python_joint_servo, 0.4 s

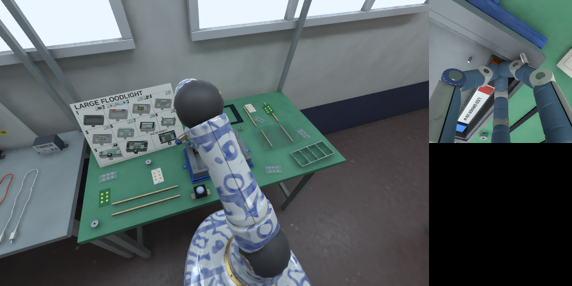R joints -21 41 -20 96 18 47 -8, 552 54 862, 0 0 -100, 100 1 0, 0, tips 0 -9 144, 8 0 144, -3 3 144. Torso joints 517. Base. Camera 14 129 1537, 61 -19 -77, -29 -96 0
arm.servo_j([-0.360, 0.709, -0.349, 1.675, 0.317, 0.815, -0.145])
arm.gripper.move(0.000)
arm.move_thumb(0.000, -0.009, 0.144)
arm.move_index(0.008, 0.000, 0.144)
arm.move_middle(-0.003, 0.003, 0.144)
torso.move(0.517)
base.move(0.000, 0.000, 0.000)

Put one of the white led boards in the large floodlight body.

arm.servo_j([-0.374, 0.640, -0.369, 1.651, 0.283, 0.905, -0.119])
arm.gripper.move(0.015)
arm.move_thumb(0.000, -0.015, 0.146)
arm.move_index(0.014, 0.008, 0.147)
arm.move_middle(-0.014, 0.008, 0.146)
